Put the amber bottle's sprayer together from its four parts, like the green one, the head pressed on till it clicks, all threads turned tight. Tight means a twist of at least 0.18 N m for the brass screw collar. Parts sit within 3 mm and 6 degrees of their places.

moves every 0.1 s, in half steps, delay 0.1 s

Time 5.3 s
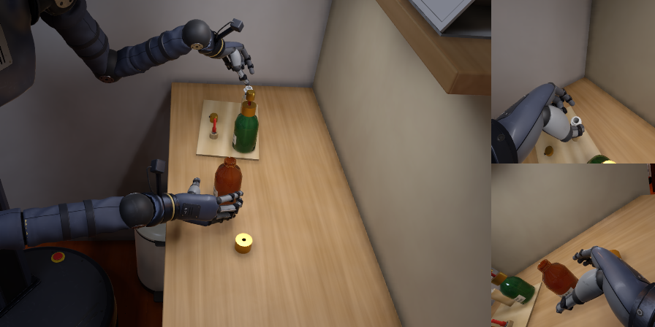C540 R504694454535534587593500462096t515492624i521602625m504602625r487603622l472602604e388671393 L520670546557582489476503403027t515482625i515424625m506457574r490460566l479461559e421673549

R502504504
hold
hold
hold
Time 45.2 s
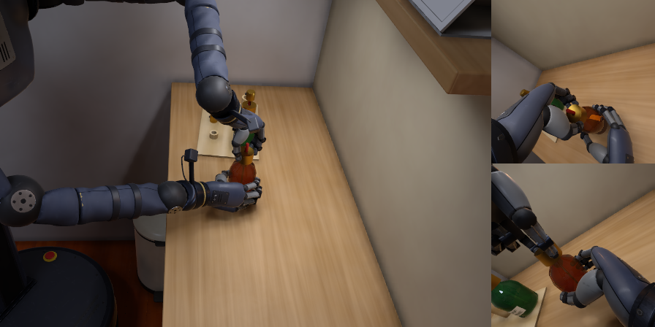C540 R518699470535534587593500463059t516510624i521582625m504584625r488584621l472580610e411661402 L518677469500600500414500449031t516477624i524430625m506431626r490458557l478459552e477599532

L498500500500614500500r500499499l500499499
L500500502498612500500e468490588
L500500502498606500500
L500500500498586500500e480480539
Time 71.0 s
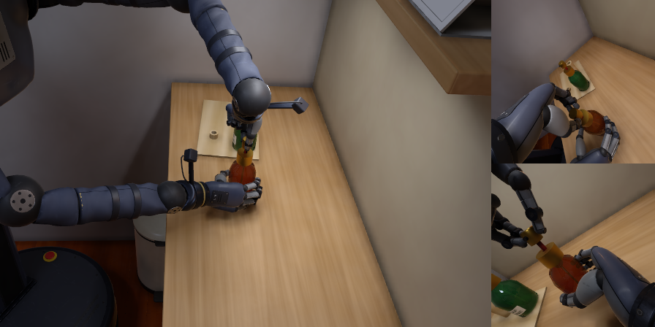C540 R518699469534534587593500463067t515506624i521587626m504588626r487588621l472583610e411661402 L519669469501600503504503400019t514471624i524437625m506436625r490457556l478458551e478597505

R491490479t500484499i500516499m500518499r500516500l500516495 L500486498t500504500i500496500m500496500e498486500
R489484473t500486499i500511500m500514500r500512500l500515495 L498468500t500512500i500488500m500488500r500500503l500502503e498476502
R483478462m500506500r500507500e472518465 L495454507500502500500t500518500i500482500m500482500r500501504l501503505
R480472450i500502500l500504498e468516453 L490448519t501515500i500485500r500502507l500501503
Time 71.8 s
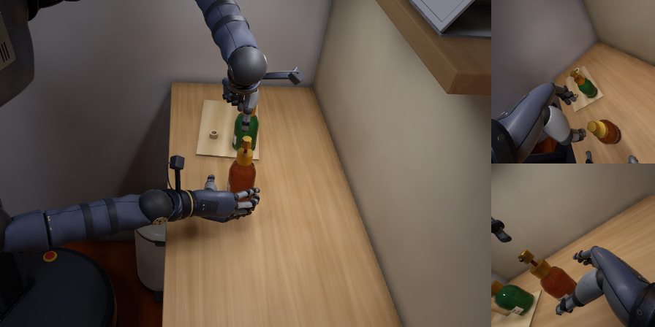C540 R512691453535535587593500463096t515490623i521603625m504605626r487605622l472603603e400667389 L515655478502600503502503400060t515491624i524416625m506416625r490459564l479461558e477585514

R494490487 L478478549l500500501
L486484534r500501501
L494492515
L498498504
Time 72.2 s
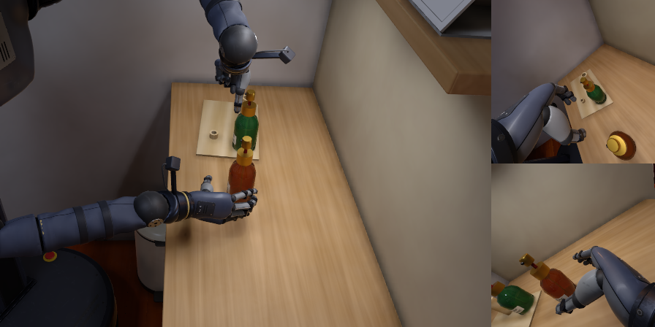C540 R511689451534534587593500463096t515490623i521603625m504605626r487605622l472603603e399667385 L510650487502600502503502400060t515491624i524416625m506415625r490460566l479461560e474580527

hold
hold
hold
hold
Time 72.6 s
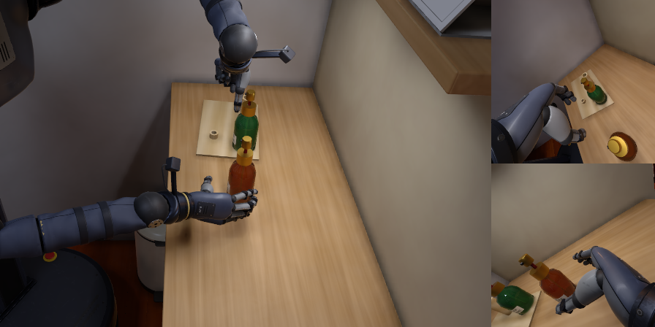C540 R511689451535534587593500463096t515490623i521603625m504605626r487605622l472603603e399667385 L510650487501600503503503400060t515491624i524416625m506415625r490460566l479461560e474580527

hold
hold
hold
hold
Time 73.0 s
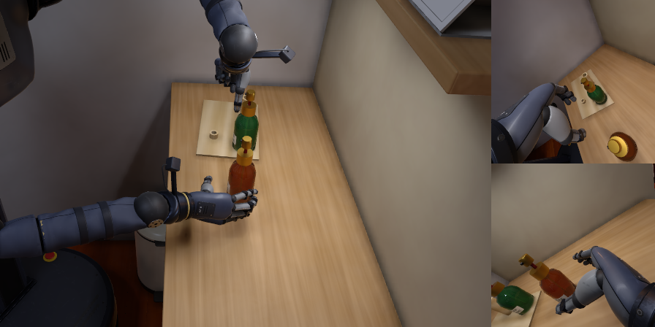C540 R511689451535534587593500463096t515490623i521603625m504605626r487605622l472603603e399667385 L510650487501600503503503400060t515491624i524416625m506415625r490460566l479461560e474580527

hold
hold
hold
hold
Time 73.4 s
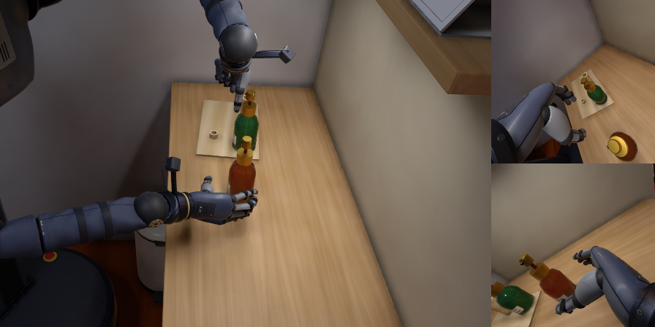C540 R511689451535534587593500463096t515490623i521603625m504605626r487605622l472603603e399667385 L510650487501600503503503400060t515491624i524416625m506415625r490460566l479461560e474580527

done
